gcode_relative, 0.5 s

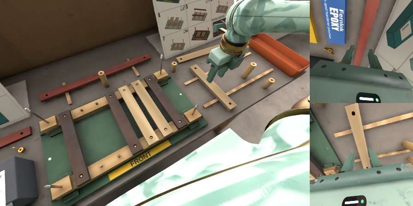R 350 -399 889, 0 0 -100, -1 -100 0, 42. L 509 464 883, -1 0 -100, 100 -1 -1, 42. Base. Head -30 59. Camera 155 -34 1286, 45 -26 -86, -50 -87 0

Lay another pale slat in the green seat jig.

T1 G91 G1 X-0.7 Y-0.9 Z-37.7 A0.0 B0.0 C0.5 S42.1
